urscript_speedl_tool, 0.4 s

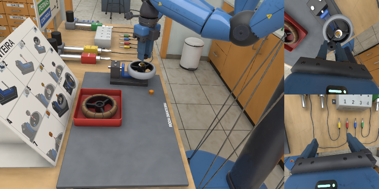R 44 369 1091, -42 89 18, -19 -28 94, 94. L 46 380 787, 0 100 0, 73 0 68, 28. Camera 532, 6 59 81, 100 -10 0

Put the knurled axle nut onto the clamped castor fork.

speedl(in_tool([0.000, 0.000, 0.000, 0.00, 0.00, 0.00]), a=5) # right
rq_move(0) # right
speedl(in_tool([0.058, 0.044, 0.013, 0.00, -0.01, 0.03]), a=5) # left
rq_move(255) # left
